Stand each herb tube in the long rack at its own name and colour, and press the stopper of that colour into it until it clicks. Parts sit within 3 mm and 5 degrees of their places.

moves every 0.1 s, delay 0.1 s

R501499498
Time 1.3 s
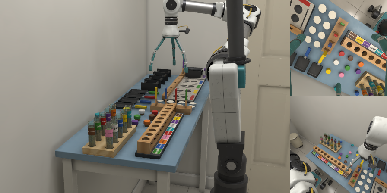C517 R532596693500600500474500404175t500404700i583548700m417548700e620537694

R501496498t500506500i495497500m505497500
R500491498t500512500i490494500m510494500
R500489499t500512500i490494500m510494500
Rt500511500i491495500m509495500
Rt500511500i490495500m510495500
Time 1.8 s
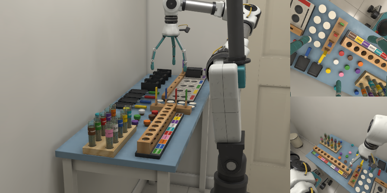C517 R532594692500600500474500403153t500417700i572541700m428541700e620536693

Rt500511500i491495500m509495500
Rt500511500i491495500m509495500
Rt500511500i491494500m509494500
Rt500511500i491494500m509494500
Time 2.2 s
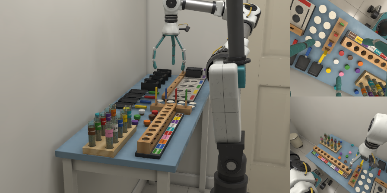C517 R532594693500600500474500403125t500432700i560535700m440535700e620536693

Rt500511500i490494500m510494500
R501497497t500511500i490495500m510495500
Rt500511500i490495500m510495500
Rt500512500i490494500m510494500
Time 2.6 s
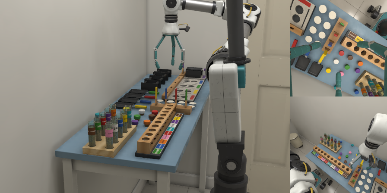C517 R532593692500600500474500403095t500447700i547527700m453527700e620536693

Rt500512500i490494500m510494500
Rt500512500i490494500m510494500
Rt500511500i489494500m511494500
Rt500506500i495497500m505497500
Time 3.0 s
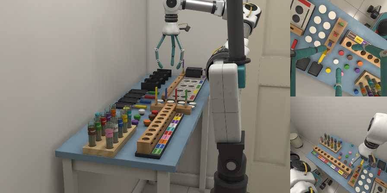C517 R532593692500600500474500403065t500463700i534520700m466520700e620536693

Rt500503500i495497500m505497500
Rt500508498i491495498m509495498 B499501500
Rt500501500i497498500m503498500 B492508500
B482518500
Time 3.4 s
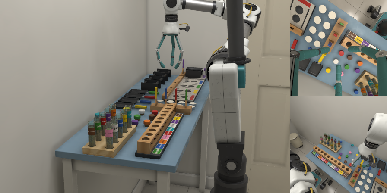C517 R533594692500600499474500404044t500472699i525514699m475514699e621536692

B475525500
Rt500499500 B477525500
B486516500
B492500500
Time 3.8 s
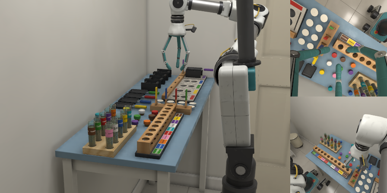C517 R539592679500600500474500403049t500469700i527515700m473515700e626535680

B489484500
B481470500
B473462500
B468459500
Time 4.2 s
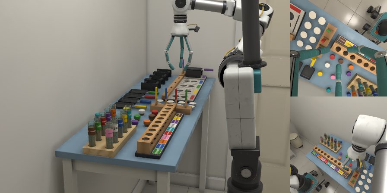C517 R549593687500600500474500404049t500469700i527515700m473515700e637537689

B468461500
B473468500
B481478500
hold
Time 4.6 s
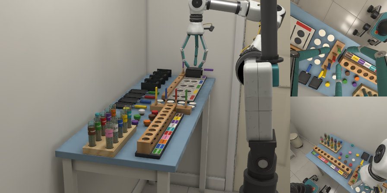C517 R564594700500600499474499404049t500469700i527515700m473515700e652536700

hold
hold
hold
hold
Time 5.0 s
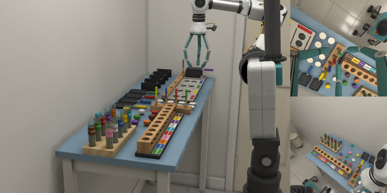C517 R564593697500600500474501403049t500469700i527515700m473515700e651535699

hold
hold
hold
hold
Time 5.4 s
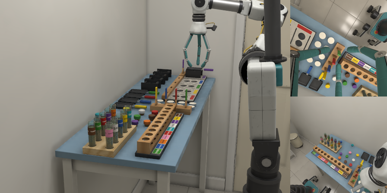C517 R564593699500600500474500404049t500469700i527515700m473515700e652536700

hold
hold
R501477498
R501459498e499472484
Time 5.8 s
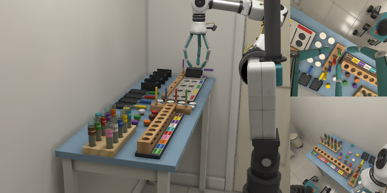C517 R564592699500600500474500403049t500469700i527515700m473515700e652535699

R501460498e500469482
R500476497
hold
hold
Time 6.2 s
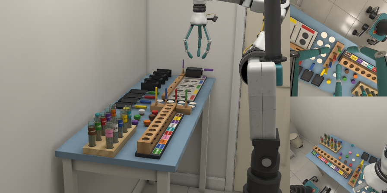C517 R564582698500600500474500404049t500469700i527515700m473515700e652527694

hold
hold
hold
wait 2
R498501498499499502500
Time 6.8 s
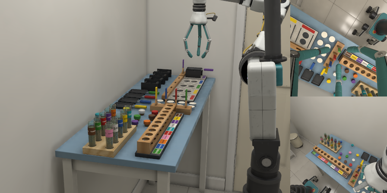C517 R564582698500600500474500403049t500469700i527515700m473515700e652527694

R495503498498498504500
R492505498497498507500
R488507498496497509500
R484508496496496511500e507524510
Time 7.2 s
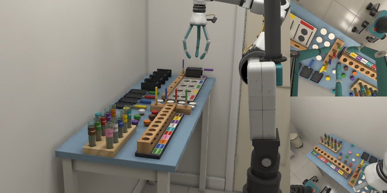C517 R560584698492600496477494403049t500469700i527515700m473515700e653531697

R479509494495494514500e506528511
R473509491494493516500
R468508488493492518500
R463507485493491520500
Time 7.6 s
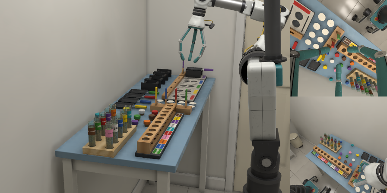C517 R551587695477597488486485402049t500469700i527515700m473515700e654541701

R457503481493490522500e495545519
R453499475493489524500e490548520
R448494469493487525500e484547520
R445488463493486526500e478544519
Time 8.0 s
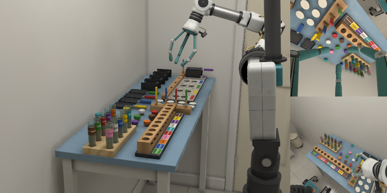C517 R534587687454586475504474403049t500469700i527515700m473515700e651556708

R444481457494485527500e473539517
R444475450494485526500e468533516
R447472445494485524500e462528516
R451473441494485521500e456524513
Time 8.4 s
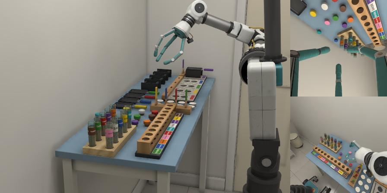C517 R514579670437567460529472409049t500469700i527515700m473515700e638570714

R457477440494485515500
R463487439495485507500
R468500441497486498500e435510506
R474514445500488489500e439485501
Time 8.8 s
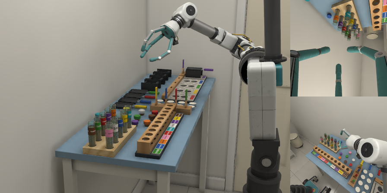C517 R500574649439557444548470417049t500469700i527515700m473515700e615578718

R480523450504490481500e440474497
R486530455509492476500e437470493
R489534463513495473500e435469488
R494532473517498474500e442465484
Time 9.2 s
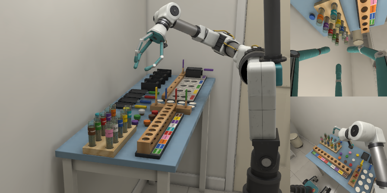C517 R496586633464576446547465419049t500469700i527515700m473515700e593568715

R499526482519501476500
R500521489521502478500e455463479
R500517495521504481500e460462476
R501511500522505483500e467461476
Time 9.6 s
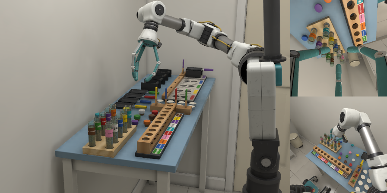C517 R497595631485593467537474411049t500469700i527515700m473515700e575556708

R503506504521506486500e474464477
R503502507520506489500e478469478
R502499507517506491500e484473481
R502498507515506493500e488476483
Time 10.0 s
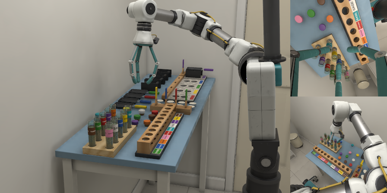C517 R498597634496599487529489405049t500469700i527515700m473515700e567544699

R502497506512505495500
R502497504509503497500
R501497502505502499500
hold
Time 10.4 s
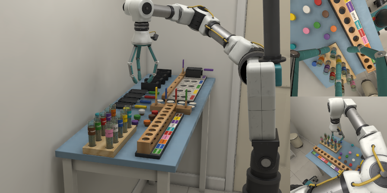C517 R498596637500600499524499403049t500469700i527515700m473515700e564538695

hold
R501499499501500500500
hold
hold
R494499492
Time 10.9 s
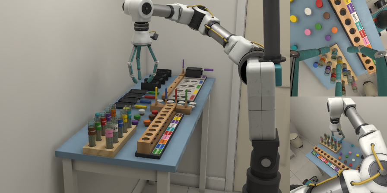C517 R498596637500600500524500403049t500469700i527515700m473515700e564538695

R486499484
R471499471
R460499461
R453501454
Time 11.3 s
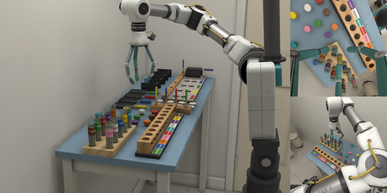C517 R492596632500600500524500403049t500469700i527515700m473515700e555537688

R450503451
R450507451e457501451
R450511452e459505449
R452518454e462510450
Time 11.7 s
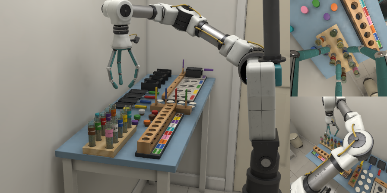C517 R473598613501600500524500403049t500469700i527515700m473515700e540536670

R454526456
R461537462
R469545469
R480543480
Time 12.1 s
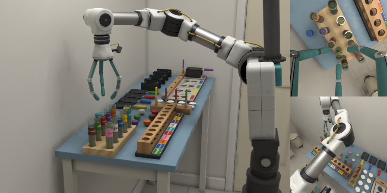C517 R459610600501600500524500403049t500469700i527515700m473515700e529543654

R490534489
R497519495
hold
R501501499
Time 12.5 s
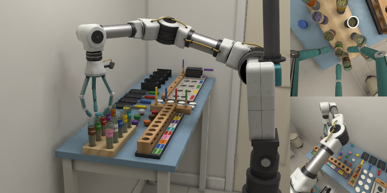C517 R456619597500600500524500403049t500469700i527515700m473515700e526548652

R501500499
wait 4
R501499499
hold
hold
R502511499t500506500i494497500m506497500
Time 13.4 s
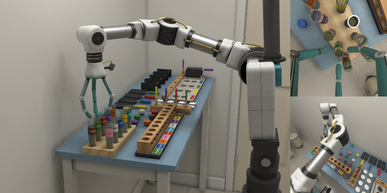C517 R456619597500600500524500403049t500469700i527515700m473515700e526548652

R502521499t500512500i490494500m510494500
R502522499t500512500i489494500m511494500
R501514499t500503499i495497499m505497499
Rt500509497i489493496m511493496
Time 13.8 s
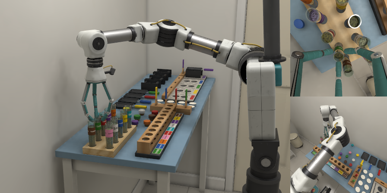C517 R456626597500600500524500403026t500481700i517510700m483510700e526551653

Rt500515495i482490493m518490493
Rt500517495i479488492m521488492
R500498499
R501491499
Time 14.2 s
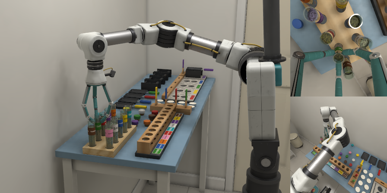C517 R456626597500600500524500403022t500483698i515509699m485509699e526551653

R501480498
R502461498
R503445498
R505436497
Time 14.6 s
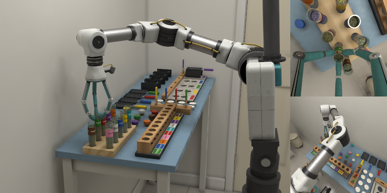C517 R456618597500600500524500403022t500483698i515509699m485509699e527546652

R508434495
R516442492
R525454489
R539471484
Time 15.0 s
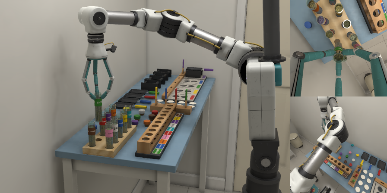C517 R459597595500600500524500403022t500483698i515508699m485509699e530537650

R551486479e516483517
R560495475
R563500474
R563505473
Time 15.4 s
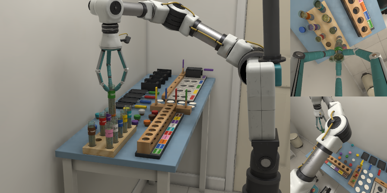C517 R476592589499600500524501403022t500483698i515508699m485509699e536531656

R562512474
R555523477
R547533480
R531536487
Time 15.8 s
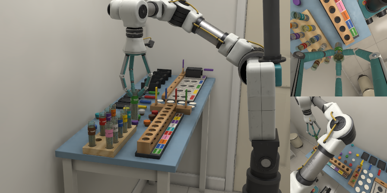C517 R499599580499600501524501403022t500483698i515508699m485509699e538530660

R517531492
R507519496
hold
Ri480489492m521489492
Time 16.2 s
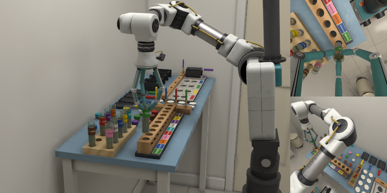C517 R503608579500600500524500403022t500483698i515508699m485509699e536533661

R500499499
hold
hold
hold
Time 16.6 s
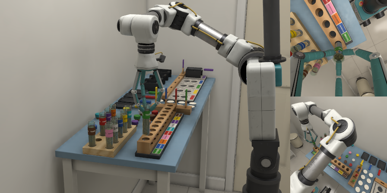C517 R503608579500600500524500403021t500483698i515509699m485509699e536533661

R501504499
R500508499
R500513499
R500514499
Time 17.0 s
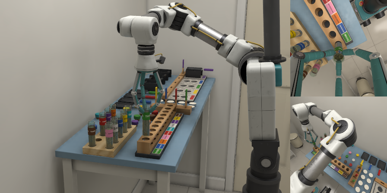C517 R503610579500600500524500403021t500483698i515509699m485509699e536534661

R501520499
R501524499
R501526499
R501524499
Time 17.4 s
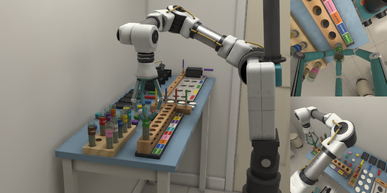C517 R503618579500600500524500403021t500483698i515509699m485509699e534538661

R501518498
R501512498
R501506498
hold
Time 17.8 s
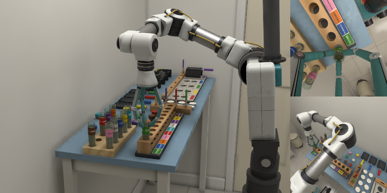C517 R503624579500600500524500403021t500483698i515509699m485509699e533540661

R501500499
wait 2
Rt500507498i489495497m511494497
R501499499t500499500i500500501m500500501
Ri501500500m499500500
Rt500499500i501500500m499501500
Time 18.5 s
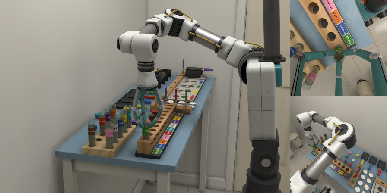C517 R503624579500600500524500403025t500481699i516510699m483510699e533540661

Rt500498500i501501499m499501499
R500498499t500497500i502501500m498501500
R500492499t500491500i508505500m492504500
R498484500t500490500i510505500m491505500
R493474506t500493501m493504500
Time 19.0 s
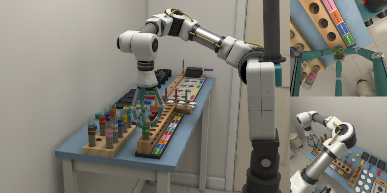C517 R502622579500600500524500403043t500472699i524514699m476514699e533539661

R486469514
R475474526e510495513
R467484534e508501515
R461494540e506507516
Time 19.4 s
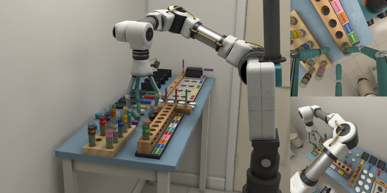C517 R495613586500600500524500403049t500469700i527515699m473515699e536537665

R459500542500500500500e503511514
R460506541
R463511537
R473515527
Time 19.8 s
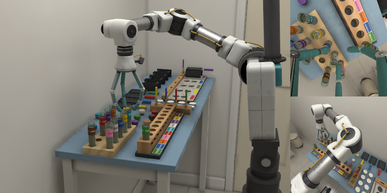C517 R479615602501600499524499403049t500469700i527515699m473515699e537541670

R484516516
R494511506
hold
hold
